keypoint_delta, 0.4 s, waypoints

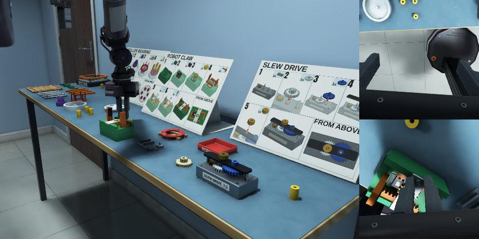R -202 303 1073, 0 100 0, 99 0 -15, 13. L -451 -8 1268, 0 100 0, 51 0 -86, 110. Base. Camera 375, 0 29 96, 100 0 0

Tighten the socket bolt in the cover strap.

R500499500511501471492501527 L500500500500500500500500500 B500500500
